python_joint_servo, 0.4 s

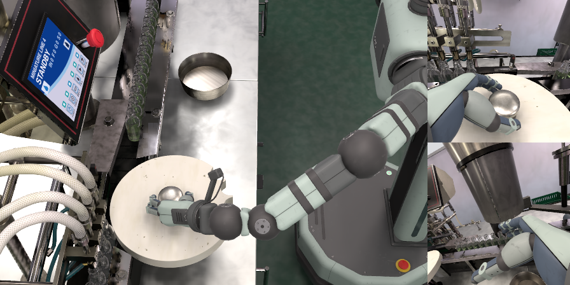R joints 143 63 49 123 18 8 15, 531 -128 370, 25 90 -36, 96 -28 -2, 81, tips 13 -10 103, 18 89 104, 3 90 105, -11 90 102. L joints 127 52 2 62 -34 -35 9, 613 421 223, 17 -75 -64, -97 -24 1, 61, tips 13 -2 104, 20 -76 105, 6 -76 105, -8 -34 55. Torso joints 671. Camera 458 1145 1358, 5 -61 -79, -100 -5 -2
right.servo_j([2.503, 1.091, 0.854, 2.138, 0.315, 0.145, 0.258])
right.gripper.move(0.081)
right.move_thumb(0.013, -0.010, 0.103)
right.move_index(0.018, 0.089, 0.104)
right.move_middle(0.003, 0.090, 0.105)
right.move_ring(-0.011, 0.090, 0.102)
left.servo_j([2.224, 0.899, 0.030, 1.082, -0.600, -0.617, 0.157])
left.gripper.move(0.061)
left.move_thumb(0.013, -0.002, 0.104)
left.move_index(0.020, -0.076, 0.105)
left.move_middle(0.006, -0.076, 0.105)
left.move_ring(-0.008, -0.034, 0.055)
torso.move(0.671)

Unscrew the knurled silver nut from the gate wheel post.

left.servo_j([2.256, 0.890, 0.002, 1.119, -0.583, -0.578, 0.152])
left.gripper.move(0.037)
left.move_thumb(0.013, -0.012, 0.104)
left.move_index(0.020, -0.068, 0.105)
left.move_middle(0.006, -0.069, 0.105)
